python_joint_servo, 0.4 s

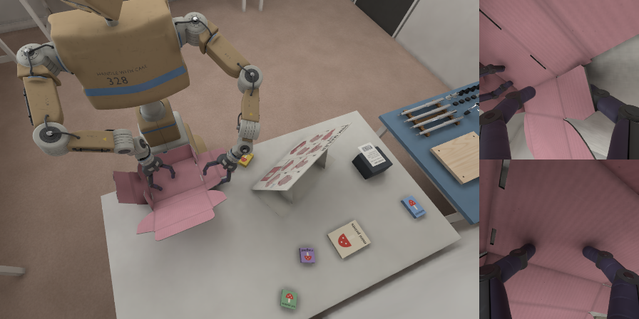R joints 76 7 -108 92 -53 -34 47, 401 -34 19, 36 21 -91, -50 87 0, 60, tips 0 -38 146, 0 38 147. L joints 69 34 -92 62 -46 26 -9, 469 169 44, 6 -66 -75, 66 58 -47, 60, tips 0 39 146, 0 -38 147. Torso joints 519. Base. Camera 918 99 1023, -44 20 -88, 37 93 2
right.servo_j([1.325, 0.130, -1.885, 1.602, -0.928, -0.600, 0.815])
right.gripper.move(0.060)
right.move_thumb(0.000, -0.038, 0.146)
right.move_index(0.000, 0.038, 0.147)
left.servo_j([1.210, 0.587, -1.605, 1.090, -0.802, 0.449, -0.166])
left.gripper.move(0.060)
left.move_thumb(0.000, 0.039, 0.146)
left.move_index(0.000, -0.038, 0.147)
torso.move(0.519)
base.move(0.000, 0.000, 0.000)

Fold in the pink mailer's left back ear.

right.servo_j([1.310, 0.123, -1.897, 1.575, -0.909, -0.598, 0.797])
right.gripper.move(0.059)
right.move_thumb(0.000, -0.035, 0.146)
right.move_index(0.000, 0.038, 0.148)
left.servo_j([1.147, 0.762, -1.496, 1.578, -0.748, 0.140, -0.036])
